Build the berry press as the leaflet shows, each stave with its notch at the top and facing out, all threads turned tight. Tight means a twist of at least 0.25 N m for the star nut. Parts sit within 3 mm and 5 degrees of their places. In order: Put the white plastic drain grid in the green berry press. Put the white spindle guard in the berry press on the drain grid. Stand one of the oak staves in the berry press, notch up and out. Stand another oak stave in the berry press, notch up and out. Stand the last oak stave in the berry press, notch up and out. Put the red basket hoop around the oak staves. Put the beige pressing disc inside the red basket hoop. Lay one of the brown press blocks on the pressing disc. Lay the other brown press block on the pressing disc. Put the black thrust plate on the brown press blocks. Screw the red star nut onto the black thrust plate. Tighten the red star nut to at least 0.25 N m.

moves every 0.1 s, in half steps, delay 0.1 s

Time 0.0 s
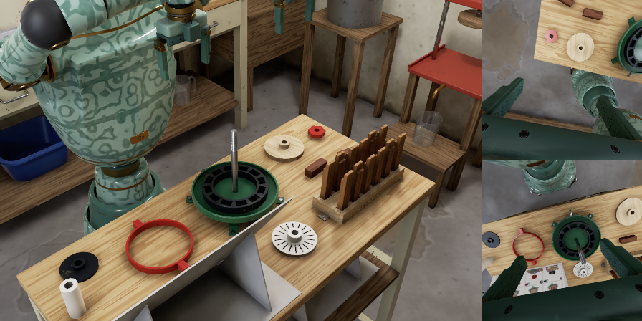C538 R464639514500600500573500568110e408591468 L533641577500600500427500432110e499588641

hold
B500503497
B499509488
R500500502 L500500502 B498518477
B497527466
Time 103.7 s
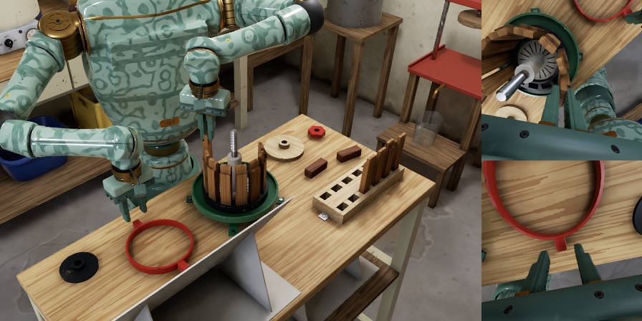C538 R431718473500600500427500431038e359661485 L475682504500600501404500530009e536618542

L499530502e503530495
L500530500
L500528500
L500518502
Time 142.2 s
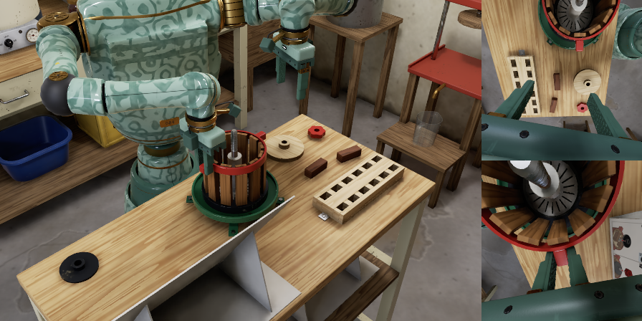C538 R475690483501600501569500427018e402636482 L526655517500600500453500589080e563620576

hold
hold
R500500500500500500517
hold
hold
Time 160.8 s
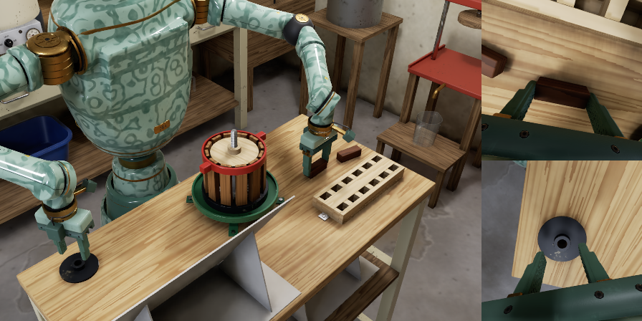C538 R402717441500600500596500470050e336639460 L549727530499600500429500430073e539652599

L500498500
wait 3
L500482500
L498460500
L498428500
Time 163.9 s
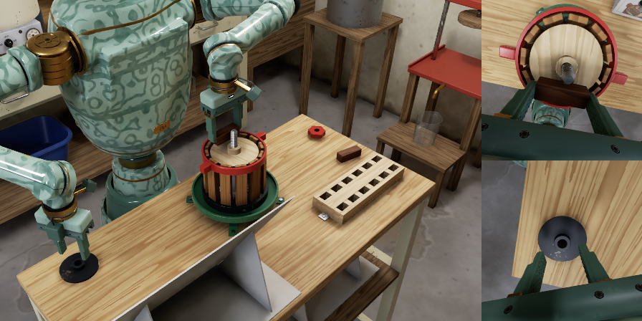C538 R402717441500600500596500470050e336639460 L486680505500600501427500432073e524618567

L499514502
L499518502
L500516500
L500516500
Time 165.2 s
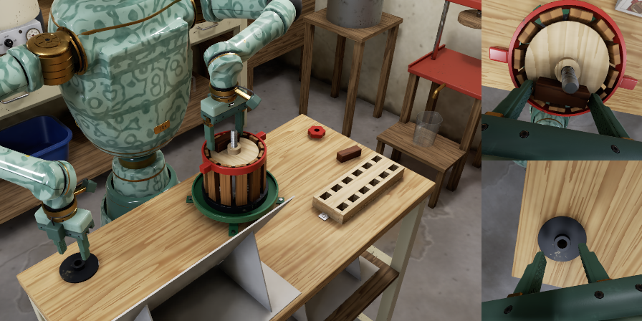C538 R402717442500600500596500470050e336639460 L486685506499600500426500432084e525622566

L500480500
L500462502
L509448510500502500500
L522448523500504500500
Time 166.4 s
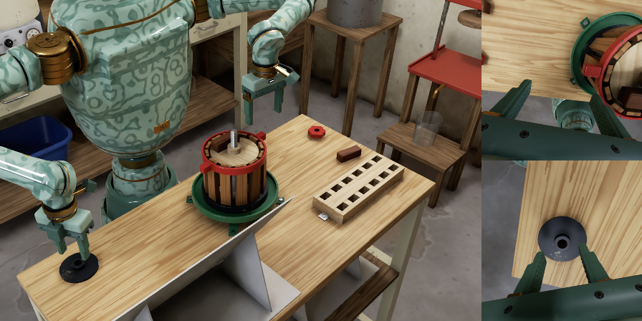C538 R402718442500600500596500470050e336639460 L513684531499600500420499440088e540625598

L608546545502508500500
L613544538500508498500
L616544528500506498500
L617542522500506498500
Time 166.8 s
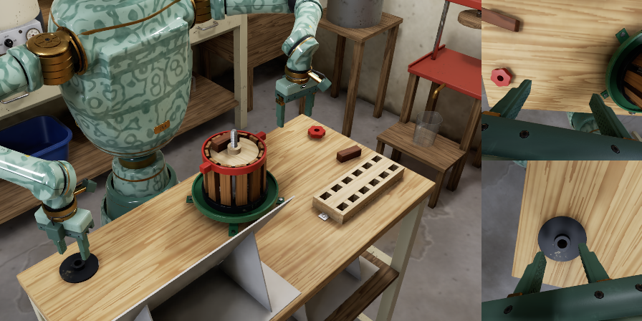C538 R402717441500600500596500470050e336639460 L536694540499600500417499444088e542634613

L617542516500506498500
L617544514500506498500
L610546511501506498500
L599544510500506498500
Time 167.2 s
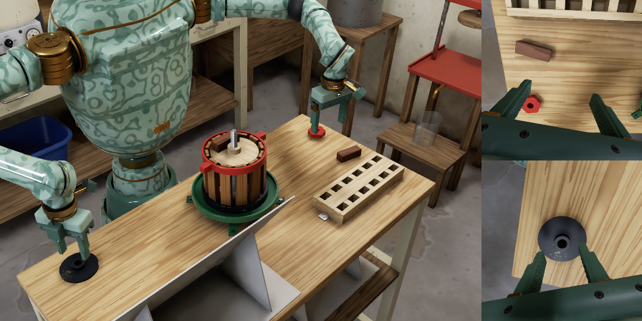C538 R402717442500600500596500470050e336639460 L560703544499600500415499448088e542641614

L567542506500506498500
L538540503
L514540499499502496500
L504538499
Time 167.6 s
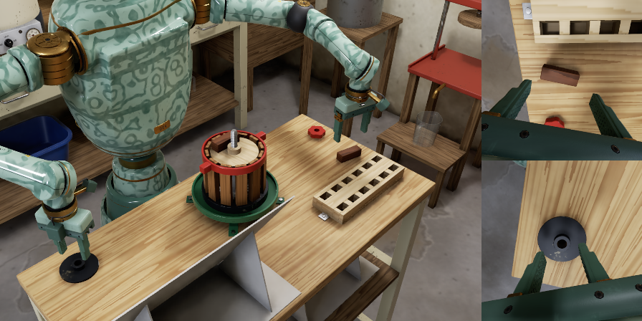C538 R402717442500600500596500470050e336639460 L575712546499600500413499451088e541646609

L500524498
hold
hold
hold
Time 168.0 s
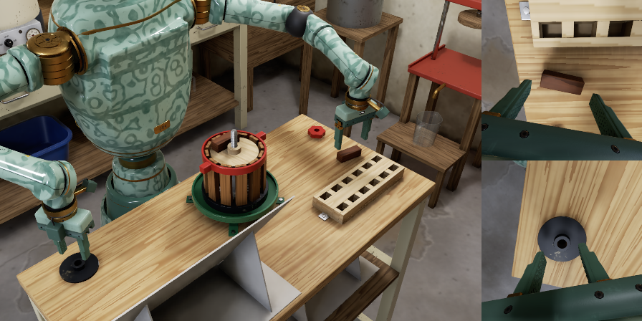C538 R402717442500600500596500470050e336639460 L576717546500600500412500452088e541649608

L500508500
L500520500
L498534500
L498540500
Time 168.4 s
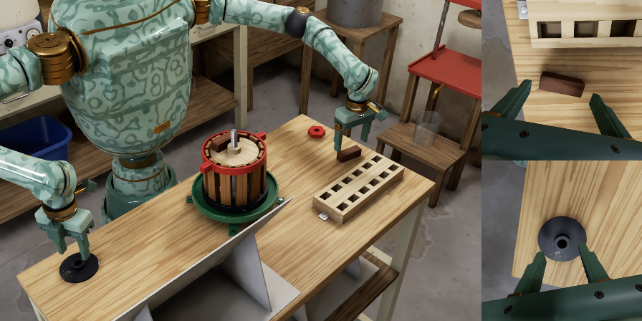C538 R402717442500600500596500470050e336639460 L576720546500600500412500452088e540650608

L499536502
L500526502
L500514500
hold
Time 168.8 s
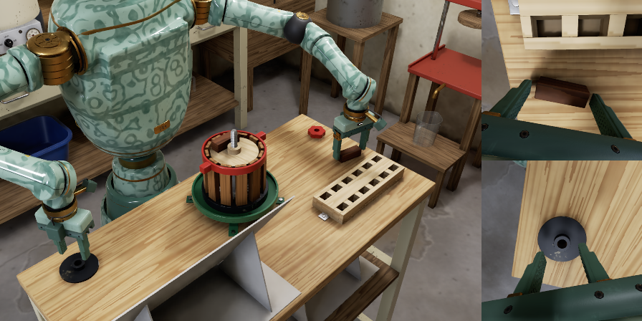C538 R402717442500600500596500470050e336639460 L576727546500600500412500452088e540654606

hold
L500498500500500500460
L500498500500500500460
L500498500500500500460
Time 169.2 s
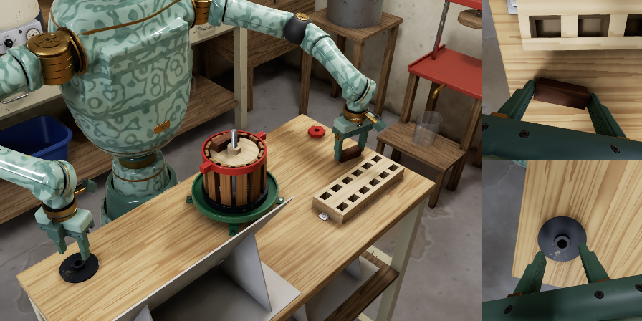C538 R402717442500600500596500470050e336639460 L576727546500600500412500452073e539654606

L499498502500500500490
L499498502500500500490
L500500500500500500490
L500500500
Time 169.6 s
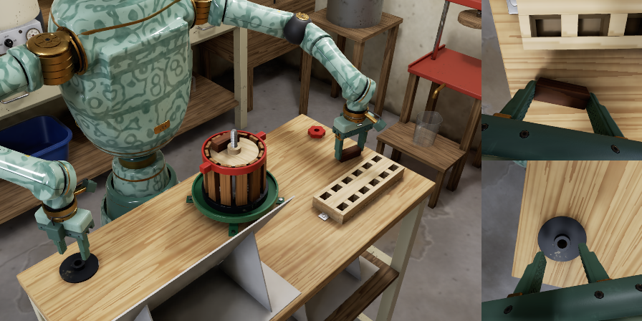C538 R402717442500600500596500470050e336639460 L576727546500600500412500452073e540654606

hold
hold
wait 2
L500480500
L498460499
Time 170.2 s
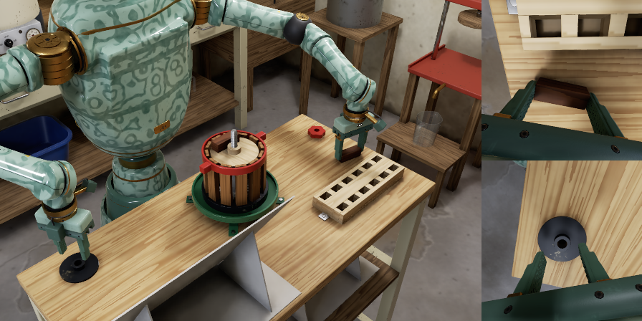C538 R402717442500600500596500470050e336639460 L576727546500600500412500452073e539654606

L483440490500498500500
L466430480500496500500
L446426466500494502500
L426428453500492502500e505456486
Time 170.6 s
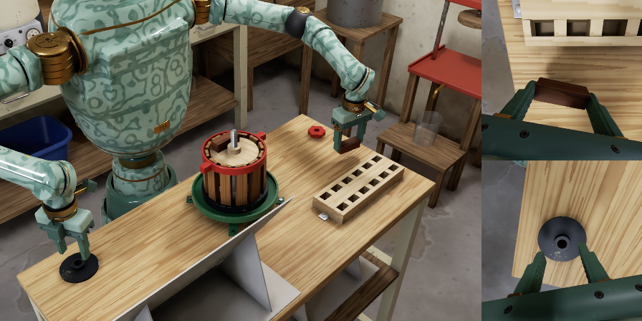C538 R402717442500600500596500470050e336639460 L573716544501600500413500450073e541649608

L414432443500492502500
L409434442500494502500
L409438441500494502500
L407442441500494502500
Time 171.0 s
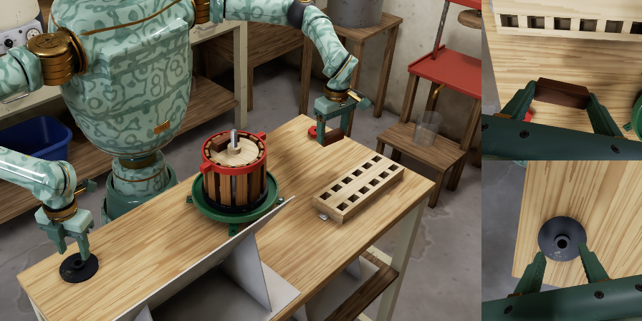C538 R402718441500600500596500470050e336639460 L557702533500600500416500446073e541641604

L404444440500494502500
L404444440500494502500
L406446439500492500500
L406446439500492500500
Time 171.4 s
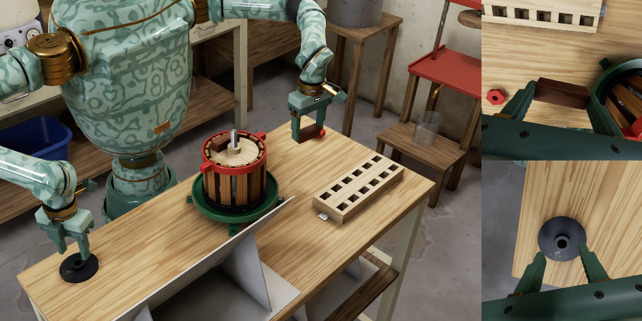C538 R402717441500600500596500470050e336639460 L537690520500600500419500442073e539633593

L406448439498494500500
L407450441499494502500
L404452440500494502500
L406454439500492500500
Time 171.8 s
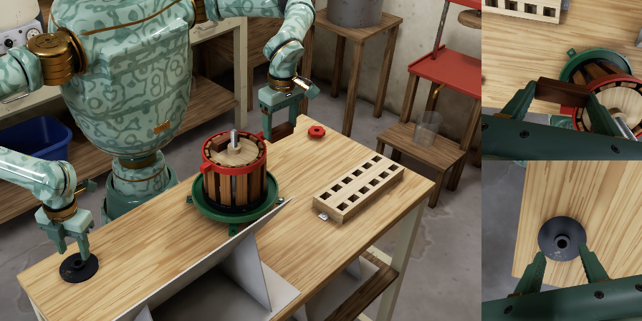C538 R402717441500600500596500470050e336639460 L518680508500600500422500438073e533624579

L414464443498494500500
L426476453498494500500
L451500471
L476522485498496500500
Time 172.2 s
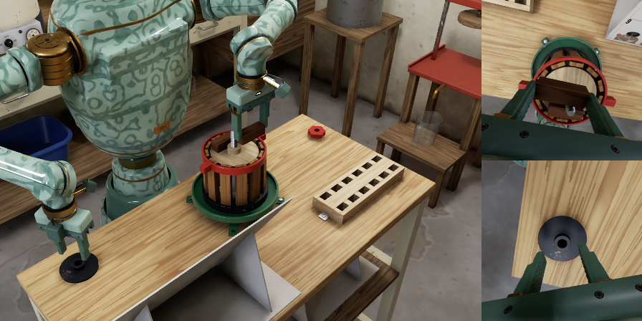C538 R402718441500600500596500470050e336639460 L500672496500600501425500434073e522617565

L493538496
L498538500
L500524502500500500500
L500508502
